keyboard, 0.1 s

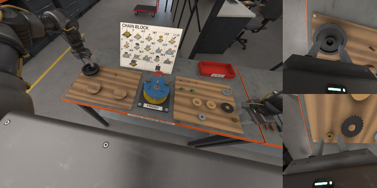R 550 543 173, 0 100 0, -3 0 100, 42. L -391 513 568, 0 100 0, 98 0 -22, 58. Base. Camera 588, 0 86 52, 100 0 0

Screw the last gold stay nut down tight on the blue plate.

R> f8
